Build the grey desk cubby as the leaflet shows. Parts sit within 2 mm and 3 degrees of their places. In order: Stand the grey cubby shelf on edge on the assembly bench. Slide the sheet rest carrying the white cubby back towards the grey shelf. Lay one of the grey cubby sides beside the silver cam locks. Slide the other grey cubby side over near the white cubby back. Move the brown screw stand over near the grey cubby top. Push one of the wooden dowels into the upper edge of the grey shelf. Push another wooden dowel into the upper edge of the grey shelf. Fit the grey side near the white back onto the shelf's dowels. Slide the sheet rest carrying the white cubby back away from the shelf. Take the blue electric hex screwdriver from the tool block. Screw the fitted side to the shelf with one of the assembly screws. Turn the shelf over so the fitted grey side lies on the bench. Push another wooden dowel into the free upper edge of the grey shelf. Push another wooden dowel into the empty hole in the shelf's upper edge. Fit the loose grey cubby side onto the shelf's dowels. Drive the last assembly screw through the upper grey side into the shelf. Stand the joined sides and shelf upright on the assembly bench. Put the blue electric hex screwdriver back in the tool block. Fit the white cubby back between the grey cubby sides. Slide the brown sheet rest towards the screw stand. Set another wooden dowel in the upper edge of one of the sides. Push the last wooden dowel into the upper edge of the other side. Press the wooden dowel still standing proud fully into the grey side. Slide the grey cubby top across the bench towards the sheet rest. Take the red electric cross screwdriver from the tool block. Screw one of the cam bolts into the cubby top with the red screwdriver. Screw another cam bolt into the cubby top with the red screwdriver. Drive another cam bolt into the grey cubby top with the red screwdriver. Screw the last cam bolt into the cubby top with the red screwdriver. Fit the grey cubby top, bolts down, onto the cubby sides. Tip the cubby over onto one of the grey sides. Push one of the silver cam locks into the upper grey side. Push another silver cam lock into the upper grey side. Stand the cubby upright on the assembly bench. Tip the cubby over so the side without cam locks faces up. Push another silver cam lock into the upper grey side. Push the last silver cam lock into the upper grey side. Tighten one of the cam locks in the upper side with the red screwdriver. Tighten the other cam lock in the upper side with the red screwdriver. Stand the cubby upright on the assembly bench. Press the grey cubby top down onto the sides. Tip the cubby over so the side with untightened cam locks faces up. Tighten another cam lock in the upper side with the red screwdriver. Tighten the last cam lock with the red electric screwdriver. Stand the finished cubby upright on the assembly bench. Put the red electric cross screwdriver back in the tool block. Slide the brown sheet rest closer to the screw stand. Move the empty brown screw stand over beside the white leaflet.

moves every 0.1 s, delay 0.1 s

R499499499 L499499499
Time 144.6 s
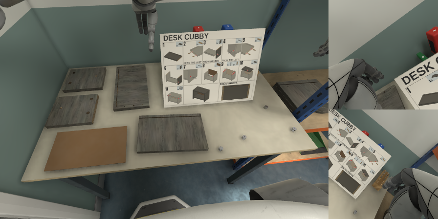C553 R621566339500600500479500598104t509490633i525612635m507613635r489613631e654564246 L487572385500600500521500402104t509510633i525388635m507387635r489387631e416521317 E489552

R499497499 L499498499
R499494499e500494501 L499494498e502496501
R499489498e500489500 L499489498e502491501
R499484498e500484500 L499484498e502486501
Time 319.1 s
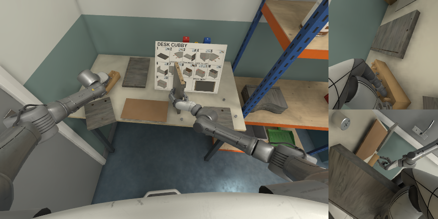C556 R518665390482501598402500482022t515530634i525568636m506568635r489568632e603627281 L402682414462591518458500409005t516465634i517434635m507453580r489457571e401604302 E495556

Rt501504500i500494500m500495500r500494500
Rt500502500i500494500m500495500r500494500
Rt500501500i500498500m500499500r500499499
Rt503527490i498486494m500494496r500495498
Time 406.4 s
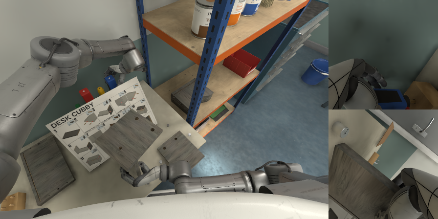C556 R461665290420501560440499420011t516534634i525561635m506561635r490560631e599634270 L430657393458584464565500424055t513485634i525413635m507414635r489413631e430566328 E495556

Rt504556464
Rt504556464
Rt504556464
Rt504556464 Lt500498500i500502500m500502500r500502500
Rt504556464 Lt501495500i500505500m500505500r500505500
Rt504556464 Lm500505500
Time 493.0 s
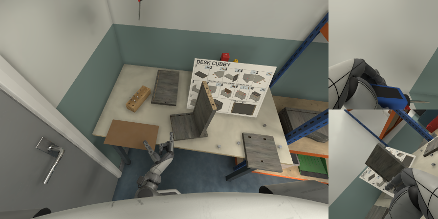C556 R496659317470504595595496530073t509490633i517612634m507547580r489543571e567646230 L480548419438576522489518402035t514476633i524425636m506425636r488428631e450503322 E495556

Lt512441466
Lt512441466
Lt512441466
hold
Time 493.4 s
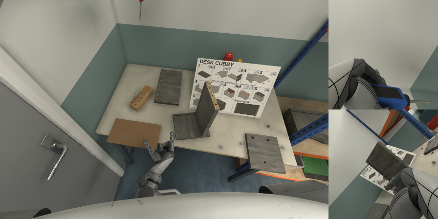C556 R494659316470504595595497530073t509490633i517612634m507547580r489543571e562646230 L480548419437575521488518402035t514476633i524425636m506425636r488428631e446503321 E495556

hold
hold
hold
hold
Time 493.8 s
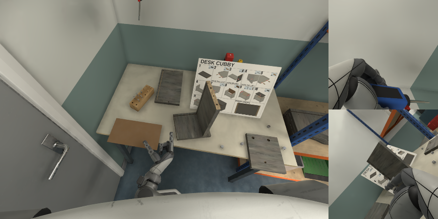C556 R494659316470504595595497530073t509490633i517612634m507547580r489543571e564646230 L479548419438575522488518402035t514476633i524425636m506425636r488428631e447503322 E495556

hold
hold
hold
hold
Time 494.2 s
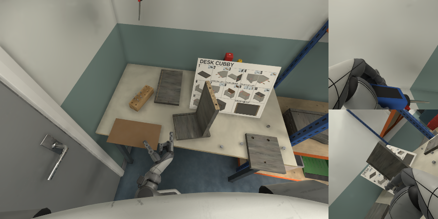C556 R494659316470504595595497530073t509490633i517612634m507547580r489543571e563646230 L479548419437575521488518402035t514476633i524425636m506425636r488428631e447503321 E495556

hold
hold
hold
hold
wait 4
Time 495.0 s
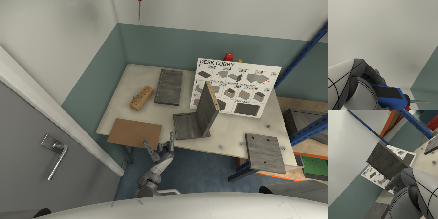C556 R494659316470504595595497530073t509490633i517612634m507547580r489543571e563646230 L479548419437575521488518402035t514476633i524425636m506425636r488428631e447503322 E495556

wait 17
R497493504501497496500t501505501i500494501
R495487510502493491500t501508501i499490501
R493482515504490488500t502510501i500488501
R492480517504488486500t502510500i500489500
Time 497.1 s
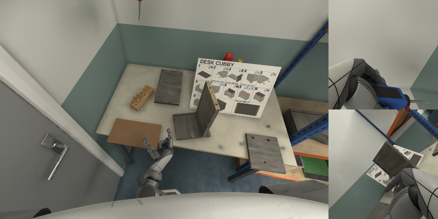C556 R493656319465505593593488536063t510496634i516604635m507547580r489543571e565646232 L479548419437575521488518402035t514476633i524425636m506425636r488428631e447503322 E495556

R491478517504487485500t502510500i500490500 Lt512441466m500519494
R491478518504487485500t502509500i500490500 Lt512441466
R491478518505488485500t502510500i500489500e522497531
R490477518505488485500t502510500i500489500e522495533
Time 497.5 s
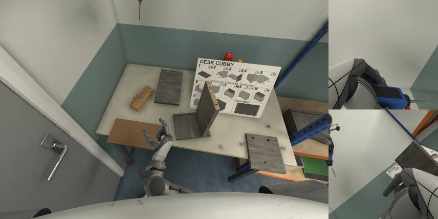C556 R488647327450509586580468550044t512508634i516591636m507547580r489543571e573646241 L479548419437575521488518402035t514476633i524425636m506425636r488428631e447503321 E495556

R490478517504487485500t502510500i500489500e522493533
R490478518504487485500t502509500i500489500e522491534
R490478518504487485500t501508500i500489500e521490537
R490477518504488485500t501507500i500489500e520488540
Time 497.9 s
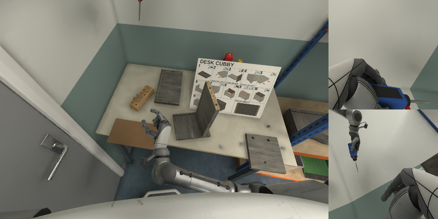C556 R483639334438516577562449560025t514520634i517577636m507547580r489543571e582644254 L479548419437575521488518402035t514476633i524425636m506425636r488428631e447503321 E495556

R491478518504487486500t502508500i500494500
R491479519505487486500t502510500i500494500
R492483521505486486500t500502500i500497500
R493487523505486487500t501513496i503482494m500500499r500501499
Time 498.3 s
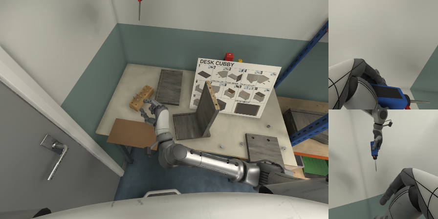C556 R479630342430525567538434565011t515530634i517568636m507547580r489543571e590638270 L479548419437575521488518402035t514476633i524425636m506425636r488428631e446503321 E495556

R494492524504485488500t500501500i500499500m500500501r501500500
R495495525504485488500t500502501m500500501
R495497526505484488500t499498502m500500501r500500501
R495498526505484489500t500510498i501492497m500500499r500500499
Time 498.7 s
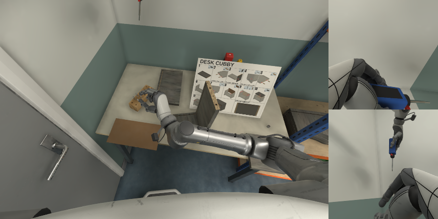C556 R476628352422534553512425566006t516533634i517564635m507547581r490543571e597626289 L479548419437575521488518402035t514476633i524425636m506425636r488428631e446503321 E495556

R496500526504484489500t500502500i499501500m500500499r499500500
R496500527504484488500i499503500
R495499527504484488500r500500501
R495498526505484488500
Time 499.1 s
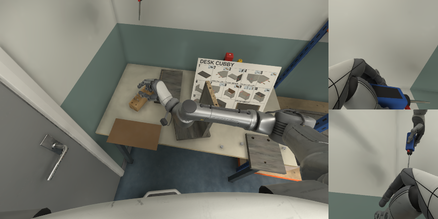C556 R474628362418543537485421560003t516536634i517564635m507547580r489543571e602611304 L479548419437575521488518402035t514476633i524425636m506425636r488428631e446503321 E495556

R495500525505485488500
R495502525505485488500
R496505524505487486500
R496509522506489485500
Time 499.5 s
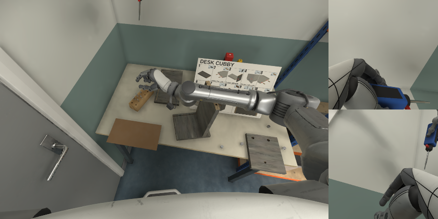C556 R472630373420555523460422548005t516535634i517566635m507547580r489543572e600599315 L479548418437575521488518402035t514476633i524425636m506425636r488428631e446502321 E495556

R497513520507491484500
R497518517507492483500
R497518516508493483500
R497519516508494482500
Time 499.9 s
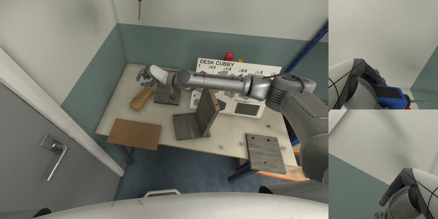C556 R471637381431570519438429534005t516535634i517566635m507547580r489543572e595591323 L479548418437575521488518402035t514476633i524425636m506425636r488428631e446502321 E495556

R497520516508494482500
R497519516508494482500
R497521515508494482500 Lt512440465m499520493r501508498
R498520515508494482500
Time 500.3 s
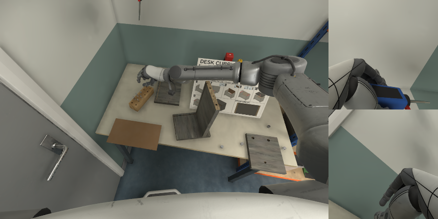C556 R471646388448582522420444520005t516535634i517566635m507547580r489543572e586580331 L479548418437575521488518402035t514476633i524425636m506425636r488428631e446502320 E495556

R497520515508494483500
R497520515508494483500
R498520515508494482500
R498520515508494482500 Lr501510497
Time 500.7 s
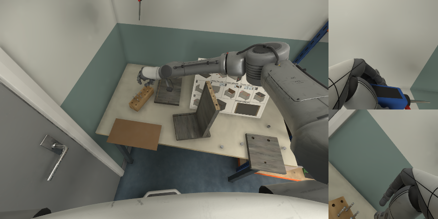C556 R471656396466590528407463507005t516535634i517566635m507547580r489543572e573574336 L479548418437575521488518402035t514476633i524425636m506425636r488428632e446502320 E495556

R497520514508494483500e460499503
R497521513508495483500e460502500
R497517512508495485500e463507498
R498515509506496487500
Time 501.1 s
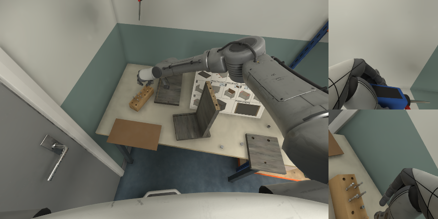C556 R471665403486592536401486496005t516535634i517566635m507547580r489543572e558571338 L479548418437575521488518402035t514476633i524425636m506425636r488428632e446502320 E495556

R499511506505497490500
R499508503504497492500
R500503501
hold
